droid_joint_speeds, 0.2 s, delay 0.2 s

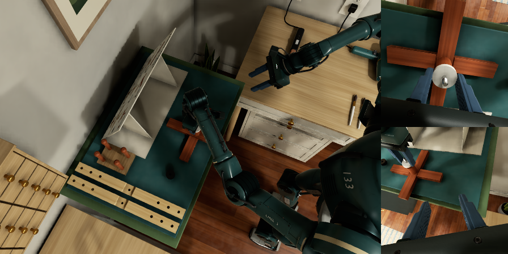R joints 88 75 -89 132 -114 49 33, 457 -203 191, 60 38 -70, 54 -84 0, 48. L joints 65 -9 -36 49 30 -109 37, 574 14 94, -1 2 -100, -5 100 2, 38. Torso joints 468. Base. Camera 374 374 1117, 19 -32 -93, -87 -49 -2

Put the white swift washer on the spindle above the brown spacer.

[0.00, 0.00, 0.00, 0.00, 0.00, 0.00, 0.00, 0.56, -0.04, 0.00, -0.01, -0.02, -0.01, 0.05, -0.01, 1.00, 0.000, 0.000, 0.000, 0.00]
